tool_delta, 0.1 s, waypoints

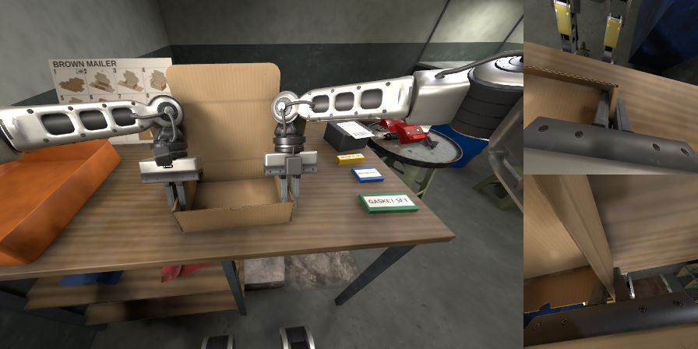R 65 322 258, 4 87 -49, 100 1 9, 12. L -183 324 237, 5 87 -49, -99 0 -10, 8. Base. Head -5 42. Camera 375, 0 67 74, 100 0 0

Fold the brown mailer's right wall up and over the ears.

R503503502500501501488 L500500502501500500492 B500500500 E504496
